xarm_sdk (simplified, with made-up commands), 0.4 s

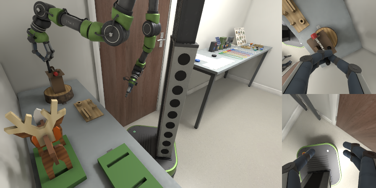R 231 -201 651, 32 5 -95, -7 -99 -7, 70, tips 0 -44 145, 12 43 146, -12 43 146. L 619 158 1042, 0 0 -100, 99 14 0, 0, tips 0 6 144, 12 0 143, -12 -13 146. Base. Camera 49 871 1312, 5 -85 -52, -99 -9 5
right.set_servo_cartesian([230.6, -200.9, 651.5, -175.7, -18.3, -5.4])
right.set_gripper_position(469)
right.move_thumb(0.0, -43.9, 145.2)
right.move_index(11.5, 42.8, 146.3)
right.move_middle(-11.5, 43.0, 146.1)
left.set_servo_cartesian([619.1, 158.1, 1042.5, 179.9, 0.0, 97.8])
left.set_gripper_position(0)
left.move_thumb(0.0, 6.1, 143.9)
left.move_index(11.5, -0.4, 143.2)
left.move_middle(-11.5, -12.5, 146.0)
base.move(0.0, 0.0, 0.0)

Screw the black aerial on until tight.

right.set_servo_cartesian([230.4, -200.9, 651.5, -175.6, -18.3, -5.4])
right.set_gripper_position(475)
right.move_thumb(0.0, -44.1, 145.2)
right.move_index(11.5, 43.1, 146.3)
right.move_middle(-11.5, 42.7, 146.1)
left.set_servo_cartesian([617.4, 157.1, 1043.1, 180.0, 0.1, 106.7])
left.set_gripper_position(5)
left.move_thumb(0.0, 9.5, 144.3)
left.move_index(11.5, -3.4, 143.6)
left.move_middle(-11.5, -15.5, 146.1)
base.move(0.0, -0.1, 0.0)
